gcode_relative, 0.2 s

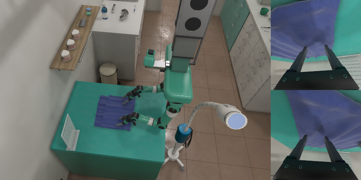R 427 -124 843, 65 12 -75, -18 98 0, 61. L 434 117 843, 64 -13 -76, 19 98 0, 61. Base. Camera 205 1013 2534, 5 -61 -79, -99 -11 2

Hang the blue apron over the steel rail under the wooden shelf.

T1 G91 G1 X-0.2 Y0.1 Z-4.0 A-0.1 B0.4 C0.0 S61.0
T2 G91 G1 X0.1 Y0.2 Z-4.1 A0.3 B0.3 C-0.4 S61.0
